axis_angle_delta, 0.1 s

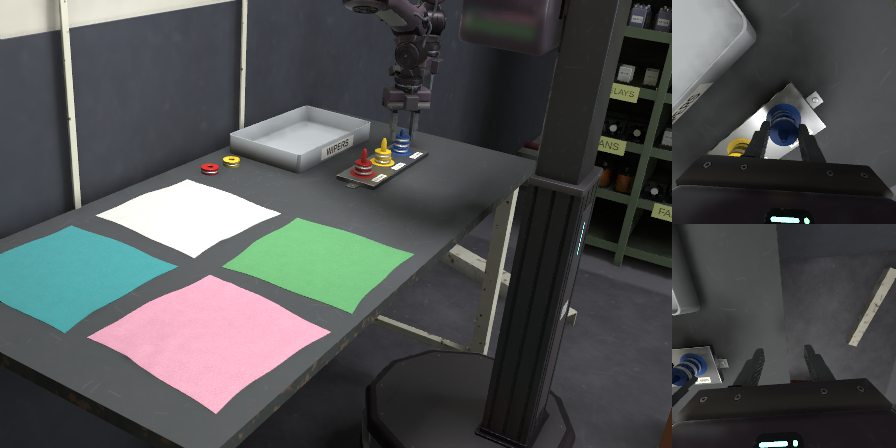R 388 -363 96, 0 0 -100, 0 -100 0, 56. L 337 -153 54, -1 0 -100, -71 -71 0, 39. Base. Camera -427 1556 671, 43 -79 -43, -86 -51 8

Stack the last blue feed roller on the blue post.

right position: 0.0 0.0 0.0
left position: 0.0 0.0 0.0; rotation: 0.76 -0.65 0.00 0.5; gripper: 5.6
base: 0.0 0.0 0.0
